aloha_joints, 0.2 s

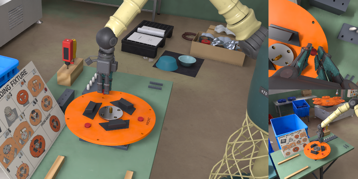R joints 141 25 8 99 -34 -48 55, 761 -365 137, 0 0 -100, -64 -76 0, 20. Torso joints 578. Base. Camera 1308 813 911, -44 -74 -51, -88 46 9
[2.465, 0.440, 0.135, 1.724, -0.602, -0.830, 0.959, 0.18, 0.578, 0.000, 0.000, 0.000]

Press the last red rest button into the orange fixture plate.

[2.452, 0.438, 0.137, 1.725, -0.600, -0.813, 0.962, 0.00, 0.578, 0.000, 0.000, 0.000]
